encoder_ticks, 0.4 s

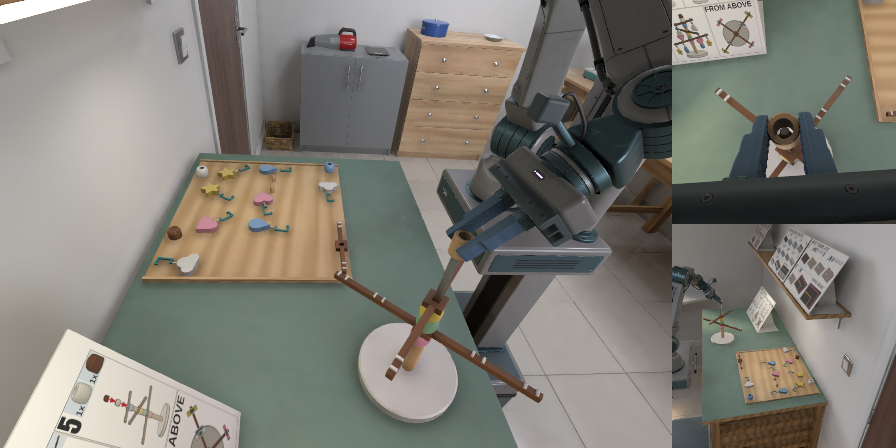R joints -31 19 44 104 118 -62 101, 388 431 330, 67 4 -75, 4 -100 -1, 24. Torso joints 543. Base. Camera 587 721 597, -10 -76 -64, -99 6 8
1690,2267,2544,3227,3388,1343,3196,24,543,0,0,2048

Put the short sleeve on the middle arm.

1676,2289,2531,3255,3352,1362,3246,0,543,0,0,2048
